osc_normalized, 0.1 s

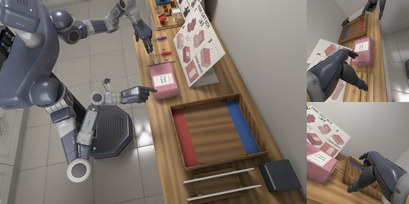R 456 -167 1017, 65 5 -76, 76 5 65, 72, tips 15 -12 123, 15 105 124, 6 44 74, -10 40 66, -21 39 59. L 470 160 1040, 0 0 -100, -55 84 0, 96, tips 15 12 123, 24 -105 124, 6 -106 126, -10 -40 66, -22 -39 59. Base. Camera 480 -616 1798, 1 47 -88, 99 -12 -5

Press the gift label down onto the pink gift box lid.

[0.001, -0.004, 0.006, 0.000, 0.000, 0.000, -0.49, 0.000, 0.000, 0.000, 0.000, 0.000, 0.000, 0.000, 0.000, 0.000, 0.000, 0.000, 0.000, 0.000, 0.000, 0.000, 0.001, 0.010, 0.007, 0.000, 0.000, 0.000, -1.00, 0.000, 0.000, 0.000, 0.000, 0.000, 0.000, 0.000, 0.000, 0.000, 0.000, 0.000, 0.000, 0.000, 0.000, 0.000, 0.000, 0.000, 0.000]
